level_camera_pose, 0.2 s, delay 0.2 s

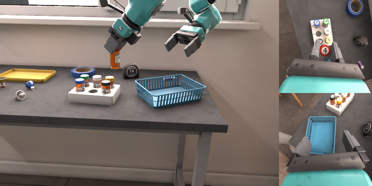R 149 166 847, -67 56 -48, -59 -1 81, 94. L -84 141 737, -58 76 29, 44 0 90, 31. Camera 335, 1 38 92, 100 -2 0
R537541462433556452441499581094 L479535434442576529544500590031

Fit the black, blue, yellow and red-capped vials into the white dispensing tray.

L460548434437576515523500597020
